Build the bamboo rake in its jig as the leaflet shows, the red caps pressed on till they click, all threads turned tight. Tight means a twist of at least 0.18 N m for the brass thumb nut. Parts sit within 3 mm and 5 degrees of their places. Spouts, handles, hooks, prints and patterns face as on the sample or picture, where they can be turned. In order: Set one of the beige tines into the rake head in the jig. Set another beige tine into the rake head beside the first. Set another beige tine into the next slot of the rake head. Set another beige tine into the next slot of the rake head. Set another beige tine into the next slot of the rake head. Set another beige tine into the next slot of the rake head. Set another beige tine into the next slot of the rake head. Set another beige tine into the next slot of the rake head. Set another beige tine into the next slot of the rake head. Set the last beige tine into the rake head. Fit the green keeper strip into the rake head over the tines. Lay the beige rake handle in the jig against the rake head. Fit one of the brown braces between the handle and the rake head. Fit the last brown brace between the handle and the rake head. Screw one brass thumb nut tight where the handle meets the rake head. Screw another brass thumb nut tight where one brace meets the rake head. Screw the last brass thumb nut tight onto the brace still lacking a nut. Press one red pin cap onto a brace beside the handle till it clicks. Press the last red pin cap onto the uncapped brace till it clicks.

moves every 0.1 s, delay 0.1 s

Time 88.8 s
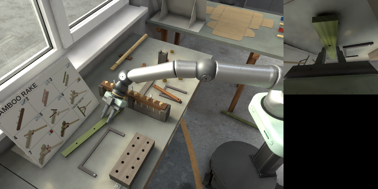C546 R454715413454572448575500434030e567650429

R513471502500515500500e514434481
R515468501500518500500
R516469503501518500500
R517470503501518500500
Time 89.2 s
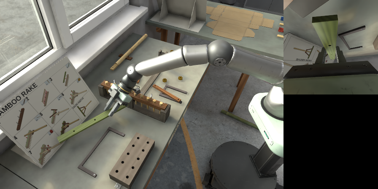C546 R459701414443572460557500418030e572624422

R517470502500518500500
R517470503500518499500
R517472504500518499500
R520476506500518500500
